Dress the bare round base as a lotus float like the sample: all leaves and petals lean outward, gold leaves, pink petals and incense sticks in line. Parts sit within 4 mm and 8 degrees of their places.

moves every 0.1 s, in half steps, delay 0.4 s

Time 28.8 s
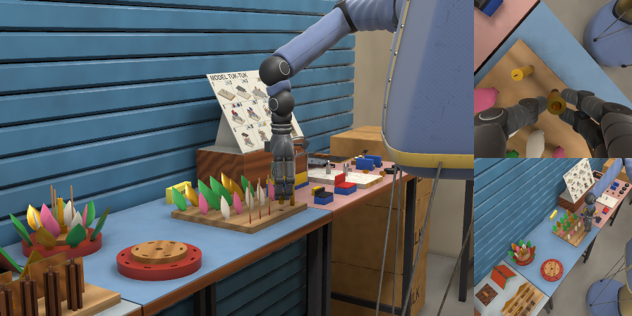C510 R534605707500600500512500401016t500482676i515521678m485519677e598475781

R435442413498488500500
R423474397496486502500e366450466
R421490391496484504500e363458458
R423494391496482504500e367468452
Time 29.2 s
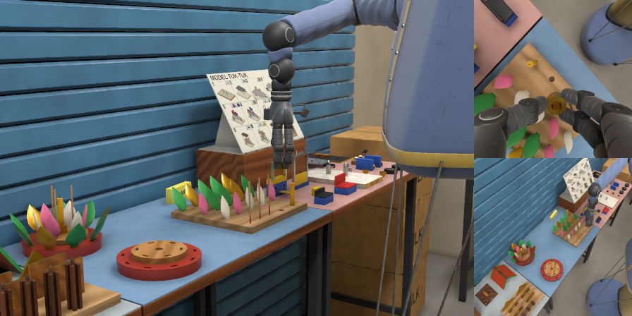C510 R532580704498600499514499401016t500482676i515521678m485519678e601468781

R425496389494484506500e377478445
R423496391494484506500e385482441
R423498389494484506500e389490437
R419498389494484506500e395496433
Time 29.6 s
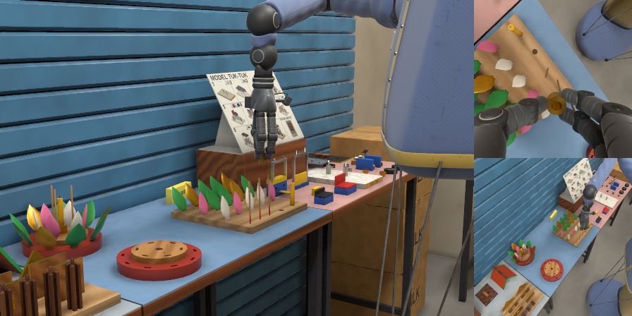C510 R516573685497600498523498403016t500482676i515521678m485519678e572456773

R419500389494484508500e403500431
R421508391494484508500e409508429
R423520393494484508500e411520425
R427540397496484508500e415534427
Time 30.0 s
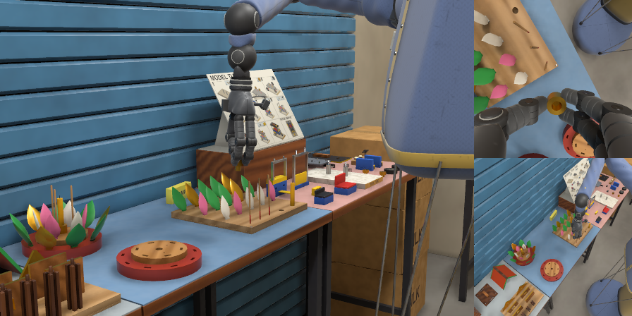C510 R499572662494600494535497406016t500482676i515521678m485519678e543451759

R429556403496486508500e421546427
R433568407496486508500e429554431
R435574411496486508500e435562433
R439574417496488508500e443564435
